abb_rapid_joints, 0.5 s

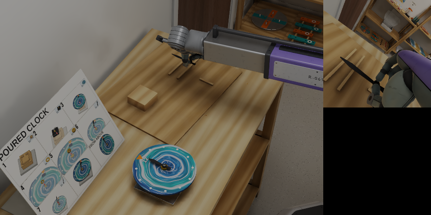R joints 11 85 186 -39 -90 100, 680 -242 106, 0 -4 -100, -32 -95 3, 0, tips 18 36 105, 19 57 104, 6 33 75, -8 29 68, -17 31 60. Torso joints 664. Base. Camera 390 1247 1369, 18 -69 -70, -96 -26 1
MoveAbsJ [10.9,84.8,185.7,-38.5,-90.3,99.8], vmax, fine, tool0;
g_MoveTo 0.0;
Set_thumb [18.4,35.7,104.7];
Set_index [19.4,57.4,103.9];
Set_middle [6.5,32.8,75.3];
Set_ring [-7.9,29.4,68.3];
Set_little [-17.0,31.2,60.5];
Set_torso [664.0];
Set_base [0.0,0.0,0.0];

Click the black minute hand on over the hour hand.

MoveAbsJ [-2.3,84.6,160.0,-36.3,-96.8,108.8], vmax, fine, tool0;
g_MoveTo 0.3;
Set_thumb [17.9,41.2,101.2];
Set_index [20.4,49.9,99.5];
Set_middle [6.5,32.3,71.2];
Set_ring [-7.8,28.9,63.3];
Set_little [-16.4,31.2,57.3];
Set_base [0.1,0.2,0.0];
